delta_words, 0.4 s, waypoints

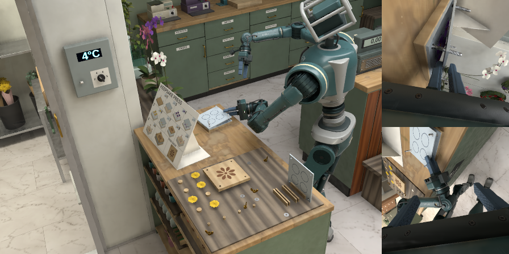R 216 964 2029, -18 82 -55, 30 57 76, 110. L 102 1125 1884, -99 14 8, -15 -99 -1, 14. Base. Camera 2034, -5 54 84, 100 9 0

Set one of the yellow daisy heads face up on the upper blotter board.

R right 0 L right 1 down 5 tipright 4 B500500500
